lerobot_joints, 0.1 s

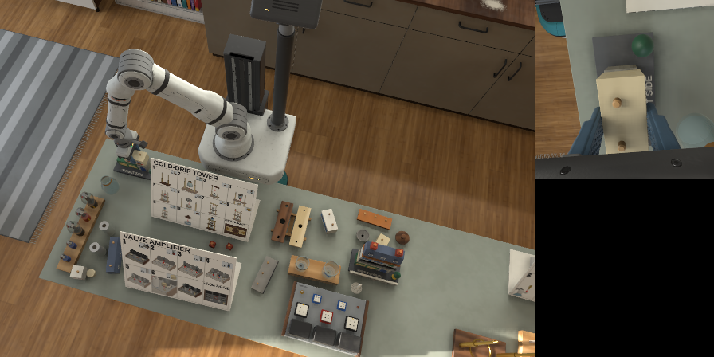R joints 75 37 124 3 23 13, 171 -398 871, 0 6 -100, 100 -1 0, 43. Torso joints 562. Base. Camera 824 285 2474, -39 -7 -92, -24 97 3
{"j1.pos": 74.9, "j2.pos": 36.5, "j3.pos": 124.2, "j4.pos": 2.5, "j5.pos": 22.9, "j6.pos": 13.1, "grip.pos": 39, "t1.pos": 561.6, "forward.pos": 0.0, "left.pos": 0.0, "turn_left.pos": 0.0}

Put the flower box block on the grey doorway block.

{"j1.pos": 75.1, "j2.pos": 37.7, "j3.pos": 124.1, "j4.pos": 2.3, "j5.pos": 21.9, "j6.pos": 13.1, "grip.pos": 31, "t1.pos": 561.6, "forward.pos": -0.2, "left.pos": 0.0, "turn_left.pos": 0.0}
